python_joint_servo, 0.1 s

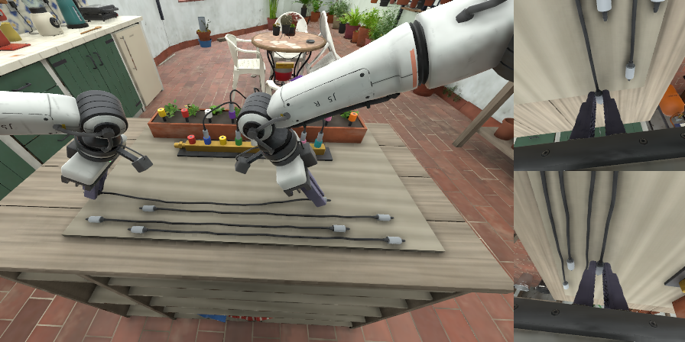R joints 117 3 -127 92 -69 92 -14, 430 -149 54, -2 -56 -83, 100 -5 1, 13. L joints 116 49 -128 107 -101 95 -39, 452 404 54, 4 57 -82, -100 5 -1, 13. Torso joints 323. Base. Head 0 46. Camera 151 0 434, 70 0 -72, 0 -100 0
right.servo_j([2.034, 0.060, -2.208, 1.602, -1.208, 1.598, -0.243])
right.gripper.move(0.013)
left.servo_j([2.025, 0.846, -2.229, 1.874, -1.763, 1.664, -0.674])
left.gripper.move(0.013)
torso.move(0.323)
base.move(0.000, 0.000, 0.000)
head.move(-0.001, 0.800)

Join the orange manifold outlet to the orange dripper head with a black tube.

right.servo_j([2.132, 0.124, -2.135, 1.626, -1.153, 1.641, -0.242])
right.gripper.move(0.000)
left.servo_j([2.122, 0.892, -2.161, 1.874, -1.673, 1.732, -0.716])
left.gripper.move(0.000)
head.move(0.002, 0.800)
